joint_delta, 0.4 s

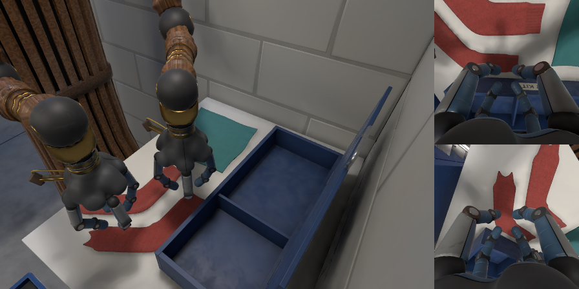R joints 12 -6 -5 114 3 -106 -87, 487 -268 111, 3 6 -100, 15 99 6, 40, tips 0 -30 179, 30 0 179, 0 30 179, -30 0 179. L joints 3 24 -53 85 20 -99 6, 563 -95 105, -1 0 -100, -71 70 0, 40, tips 0 30 179, 30 0 179, 0 -30 179, -30 0 179. Torso joints 601. Base. Camera 879 -431 667, -40 61 -68, 83 56 1

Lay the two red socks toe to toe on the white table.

R435467580524485499481500t500500500i500500500m500500500r500500500 L500500500499500501500499t500500500i500500500m500500500r500500500 B500500500
